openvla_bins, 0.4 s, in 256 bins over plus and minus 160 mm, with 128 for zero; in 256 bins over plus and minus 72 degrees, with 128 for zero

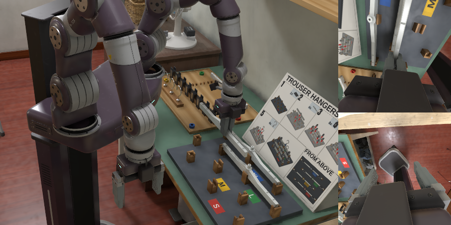R -76 201 1025, -6 84 54, -86 23 -46, 94. L 196 62 1429, -5 84 55, -92 18 -36, 10. Base. Camera 931, 6 -84 -53

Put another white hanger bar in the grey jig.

128 128 128 128 128 128 255 118 175 72 128 128 128 0 128 128 128
